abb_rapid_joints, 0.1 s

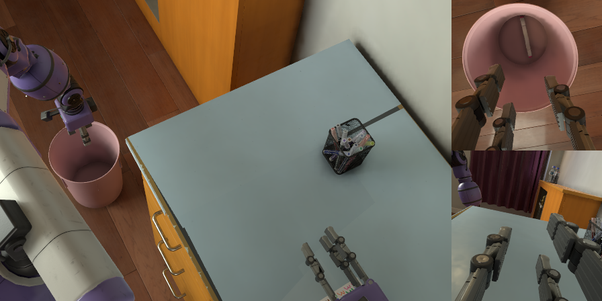R joints 87 81 -75 85 11 67 -119, 611 -145 879, 0 100 0, 100 0 0, 38. L joints 44 81 -74 70 105 -22 -8, 333 590 401, 0 1 -100, 0 -100 -1, 45. Torso joints 280. Camera 238 -331 1949, 26 38 -89, 87 -49 5
T_ROB_R: MoveAbsJ [87.4,81.3,-75.3,84.8,11.2,67.3,-119.3], vmax, fine, tool0;
T_ROB_R: g_MoveTo 38.2;
T_ROB_L: MoveAbsJ [43.6,81.2,-74.3,70.4,105.1,-22.4,-8.2], vmax, fine, tool0;
T_ROB_L: g_MoveTo 44.9;
Set_torso [279.8];

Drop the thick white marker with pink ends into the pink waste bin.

T_ROB_L: MoveAbsJ [43.5,87.6,-74.0,78.0,103.8,-23.0,-5.0], vmax, fine, tool0;
